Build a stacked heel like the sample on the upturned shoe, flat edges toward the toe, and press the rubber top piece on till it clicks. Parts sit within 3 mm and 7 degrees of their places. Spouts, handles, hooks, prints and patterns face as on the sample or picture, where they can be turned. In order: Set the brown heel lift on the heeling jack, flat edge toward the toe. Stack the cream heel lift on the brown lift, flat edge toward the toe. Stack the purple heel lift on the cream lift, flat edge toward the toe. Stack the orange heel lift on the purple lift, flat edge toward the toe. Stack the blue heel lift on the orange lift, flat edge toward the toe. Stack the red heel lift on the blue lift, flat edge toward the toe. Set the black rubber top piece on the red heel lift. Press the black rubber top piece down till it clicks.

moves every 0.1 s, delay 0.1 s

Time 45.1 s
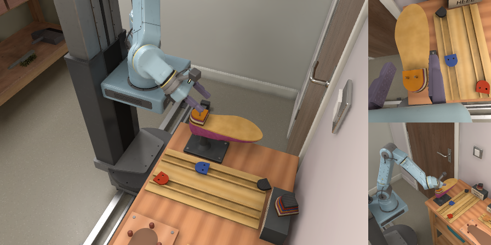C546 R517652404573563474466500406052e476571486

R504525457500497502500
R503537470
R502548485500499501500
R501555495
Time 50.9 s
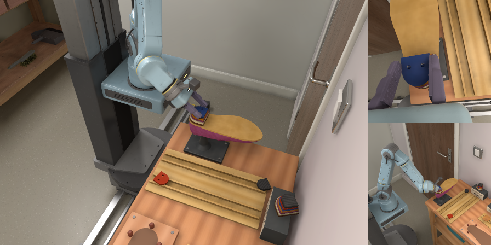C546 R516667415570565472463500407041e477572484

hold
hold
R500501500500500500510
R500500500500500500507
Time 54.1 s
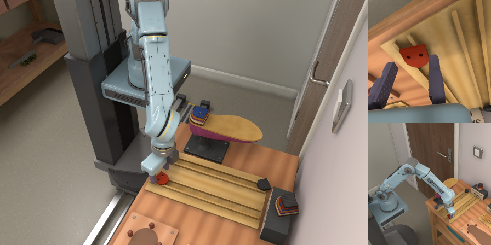C546 R489698389500600500559500581048e480593450

hold
R500501500
R500502499
R500505498500499500500
R500508498
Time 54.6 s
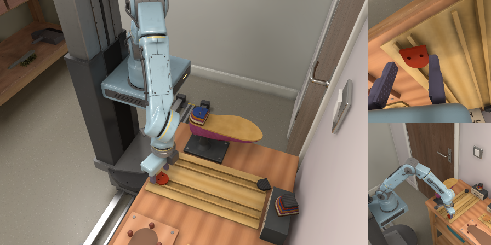C546 R489698389500600500559500580048e480594450

R500511499
R500509500
R500506500500500500483
R500503500
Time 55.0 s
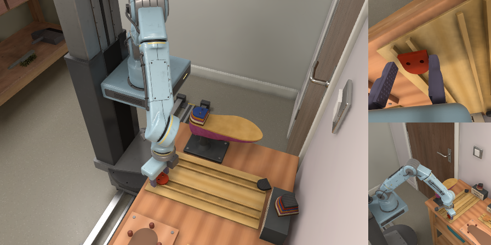C546 R489702388500600500559500581048e480596448

hold
hold
R500499501
R500493501
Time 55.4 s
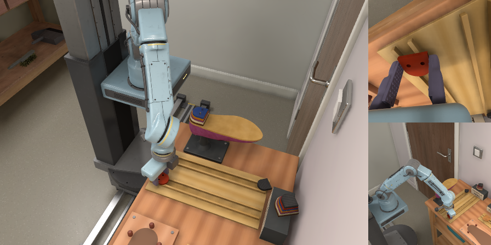C546 R489703388500600500559500581039e480596447

R501485500500501500500
R503471501500505500490
R505459503500510500500
R510453506500519500500
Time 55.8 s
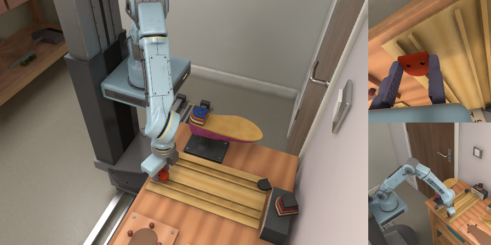C546 R490696388500600500561500579039e480593451

R516452509500528500500
R519453511500536500500
R520455512500542500500
R521461512501547500500
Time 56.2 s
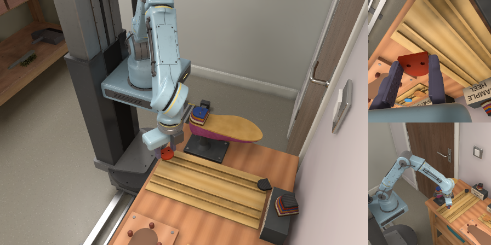C546 R495676392500600500587500549039e484584463

R521470512501549500500
R518484512501549500500
R516494513501549500500
R515499513500549500500
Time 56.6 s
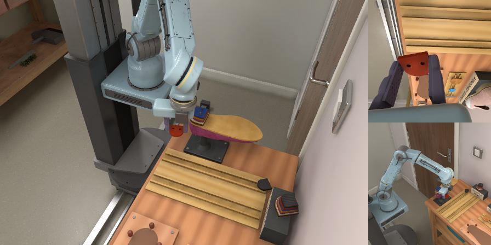C546 R504662397500600500598500479039e490580472

R513500513500549501500
R511500515501550500500
R510501517501549500500
R509500518500549500500
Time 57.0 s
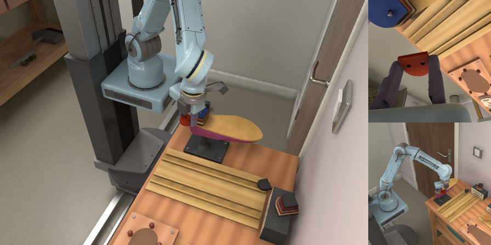C546 R510662403500600500558500418039e497580478

R509500520500548501500
R507500520501544500500
R506502518501538500500
R504505514500528500500
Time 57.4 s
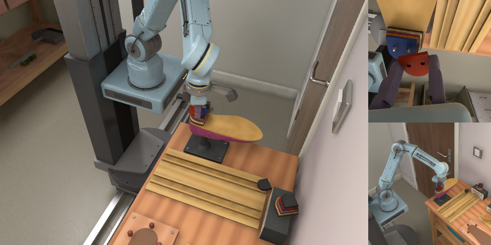C546 R514662412500600500491500400039e502578486

R503507509500517500500
R501504503500508500500
hold
R500500500
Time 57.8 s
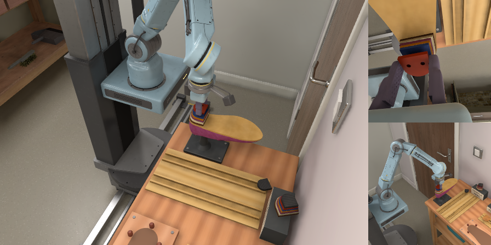C546 R515664416500600500462500407039e505578490

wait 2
R500501500
R499503501500501500500
R499504501
R500504500
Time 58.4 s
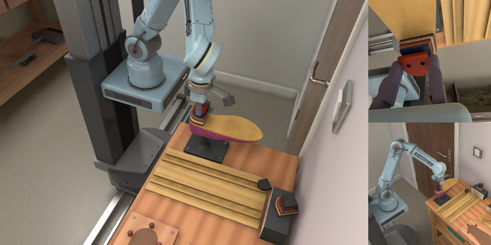C546 R515665416500600500462500408039e505579490

R500505500
R500505500
R500505501
R500504501
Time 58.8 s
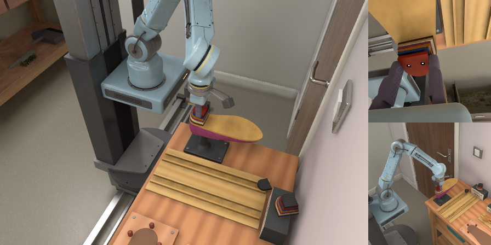C546 R515667416500600500461500408039e506579489

hold
R500500500
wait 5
R499500501500500500510
R499500501500500500506
hold
hold
hold
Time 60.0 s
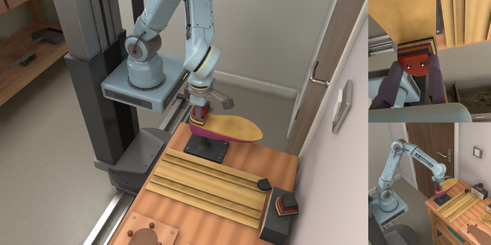C546 R515667416500600500461500408039e506579489

hold
R500498500
R500491499
R502485497500499499500
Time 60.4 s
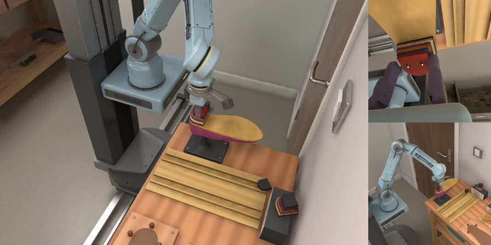C546 R515667416500600500461500408045e506579489

R507484493499498496500
R516488486497495492500
R529494476495490486500
R540498467494486481500
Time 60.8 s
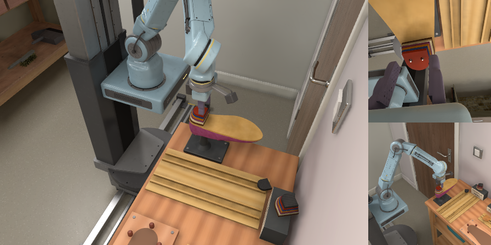C546 R518661413506600498465500406045e503578489

R546500463495484478500
R546500463495484477500
R547500462496484476500
R547502463498484476500
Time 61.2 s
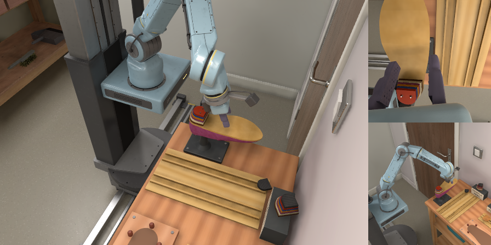C546 R536661398536593496486501401045e503584476

R545509465499485476500
R542518467501486478500
R538528470502487480500
R533537475502488483500
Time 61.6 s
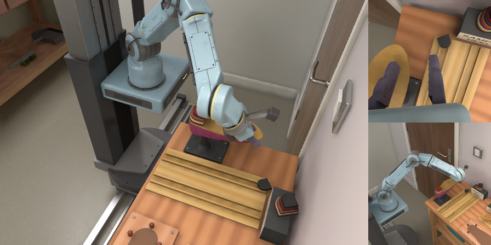C546 R555664383564576506509501400045e504598455

R523545482501492487500
R514548489501495492500
R507548495
R503543498
